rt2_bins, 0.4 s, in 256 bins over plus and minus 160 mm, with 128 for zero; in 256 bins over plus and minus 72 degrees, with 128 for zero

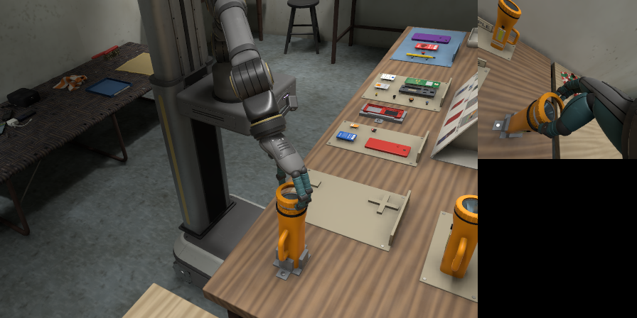R 491 -404 975, 0 0 -100, 88 -47 0, 53, tips 14 6 104, 20 73 105, 5 72 105. Camera 766 -883 1460, -51 63 -59, 81 58 -8

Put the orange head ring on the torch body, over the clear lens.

0 127 129 119 128 129 102 133 128 128 128 128 128 128 128 128 128
